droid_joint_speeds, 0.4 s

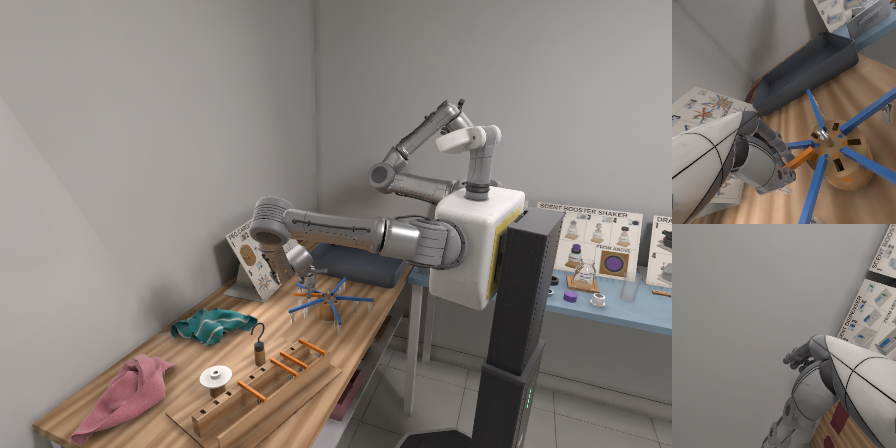R joints 90 10 47 131 -54 -98 65, 440 -541 654, 95 -30 8, -24 -88 -42, 104, tips 9 -10 133, 25 112 135, 7 113 135, -11 113 131. L joints 90 54 -126 101 -39 -2 131, 590 113 88, 6 -4 -100, -52 85 -6, 4, tips 17 -39 134, 26 -60 136, 7 -59 135, -11 -46 60. Torso joints 775. Base. Camera -325 1138 893, 57 -74 -36, -79 -61 0

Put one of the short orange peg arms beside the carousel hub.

[0.00, 0.00, 0.00, 0.00, 0.00, 0.00, 0.00, 0.00, 0.000, 0.000, 0.000, 0.000, 0.000, 0.000, 0.000, 0.000, 0.000, 0.000, 0.000, 0.000, 0.01, -0.04, -0.07, 0.00, -0.01, -0.09, -0.01, 0.99, 0.002, 0.023, 0.008, 0.004, -0.015, 0.004, 0.001, -0.012, 0.006, 0.000, 0.000, 0.000, 0.000, 0.000, 0.000, 0.000]
